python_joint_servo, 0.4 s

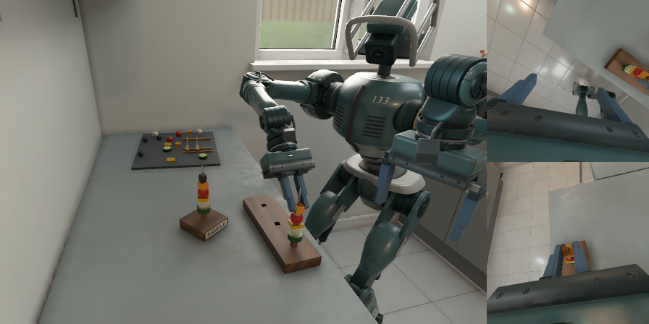R joints 100 6 -98 72 -70 42 -12, 544 161 140, 21 67 -71, 96 -29 0, 20. L joints 122 51 -106 70 -74 105 -161, 512 381 232, 0 0 -100, 0 -100 0, 110. Torso joints 275. Base. Camera 989 547 508, -55 -72 -42, -80 59 3
right.servo_j([1.748, 0.106, -1.712, 1.261, -1.225, 0.736, -0.202])
right.gripper.move(0.020)
left.servo_j([2.126, 0.882, -1.853, 1.226, -1.295, 1.831, -2.811])
left.gripper.move(0.110)
torso.move(0.275)
base.move(0.000, 0.000, 0.000)

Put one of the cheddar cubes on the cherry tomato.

right.servo_j([1.736, 0.107, -1.714, 1.260, -1.225, 0.731, -0.206])
right.gripper.move(0.034)
